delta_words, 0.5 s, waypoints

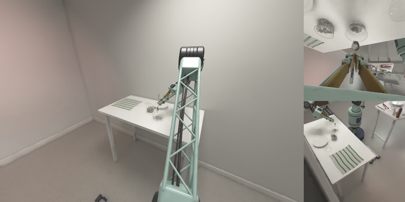R 80 392 879, -74 58 -34, 41 0 -91, 6. Base. Camera 1474, 0 39 92, 100 0 0

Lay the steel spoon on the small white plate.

R left 12 up 19 away 50 tipaway 10 ccw 5 tipright 19 close 6 B500500500
